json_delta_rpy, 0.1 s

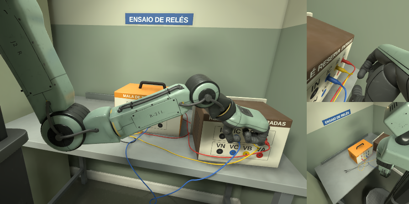R 159 -631 994, 28 -26 -92, -13 -96 24, 8, tips 22 37 129, 24 75 131, 8 53 83, -14 50 75. Base. Camera -319 -316 1271, 95 -4 -31, -3 -100 4

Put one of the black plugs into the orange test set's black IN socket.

{"arm": {"position": {"x": -0.1, "y": 0.4, "z": 0.2}}}
